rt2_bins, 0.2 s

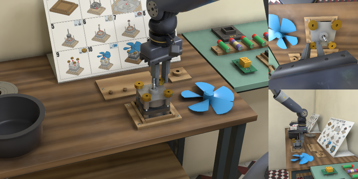R 510 -92 92, -1 0 -100, 30 95 0, 22. Base. Camera -61 797 772, 49 -66 -56, -80 -60 1

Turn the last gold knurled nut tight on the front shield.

0 128 128 128 127 129 43 255 128 128 128
